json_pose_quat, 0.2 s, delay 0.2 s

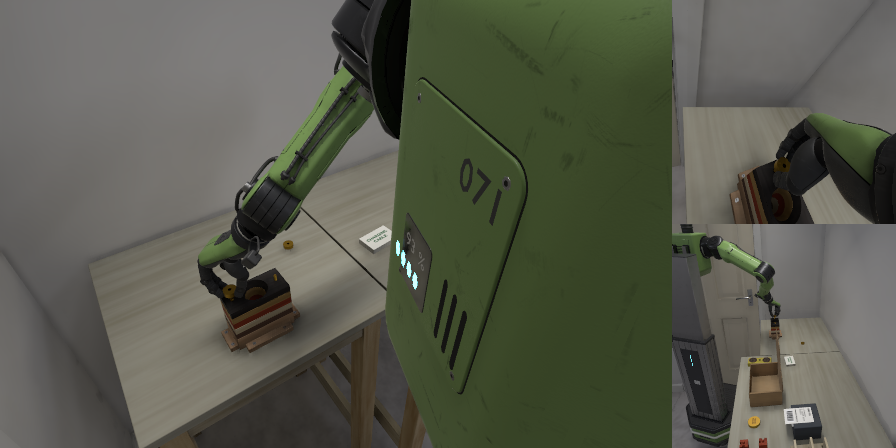R 279 -425 137, -3 0 -100, 88 -47 -2, 17, tips 14 32 124, 23 64 125, 6 65 125, -10 43 55. Base. Camera 195 112 686, -16 -77 -62, -98 22 -2
{"arm": {"position": [0.279, -0.425, 0.137], "rotation": [0.007, -0.858, -0.513, 0.012], "gripper": 0.017, "thumb": [0.014, 0.032, 0.124], "index": [0.023, 0.064, 0.125], "middle": [0.006, 0.065, 0.125], "ring": [-0.010, 0.043, 0.055]}, "base": [0.000, 0.000, 0.000]}

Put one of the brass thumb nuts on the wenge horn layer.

{"arm": {"position": [0.279, -0.424, 0.132], "rotation": [0.006, -0.858, -0.513, 0.011], "gripper": 0.002, "thumb": [0.014, 0.048, 0.119], "index": [0.023, 0.060, 0.124], "middle": [0.006, 0.053, 0.120], "ring": [-0.010, 0.043, 0.056]}}
